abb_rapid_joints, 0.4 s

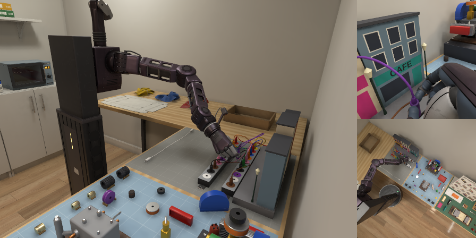R joints 79 58 125 75 -20 -30 -27, 60 -798 107, 42 -61 -67, -82 -58 2, 2, tips 15 28 91, 16 48 92, 6 38 53, -8 36 47, -19 36 42. Torso joints 663. Base. Camera -612 -1045 490, 74 58 -35, 63 -78 3
MoveAbsJ [78.6,58.3,124.6,74.7,-20.0,-30.2,-27.1], vmax, fine, tool0;
g_MoveTo 2.4;
Set_thumb [14.7,28.1,90.5];
Set_index [15.6,48.3,91.8];
Set_middle [5.6,37.9,52.9];
Set_ring [-8.2,36.5,47.1];
Set_little [-18.7,35.5,42.4];
Set_torso [663.0];
Set_base [0.0,0.0,0.0];

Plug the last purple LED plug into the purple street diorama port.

MoveAbsJ [76.2,57.5,124.5,74.6,-20.7,-30.8,-24.0], vmax, fine, tool0;
g_MoveTo 0.0;
Set_thumb [16.1,36.0,86.4];
Set_index [17.2,41.2,87.9];
Set_middle [5.6,37.9,52.5];
Set_ring [-8.3,35.7,47.0];
Set_little [-18.5,35.6,42.5];
Set_base [0.0,-0.1,0.0];
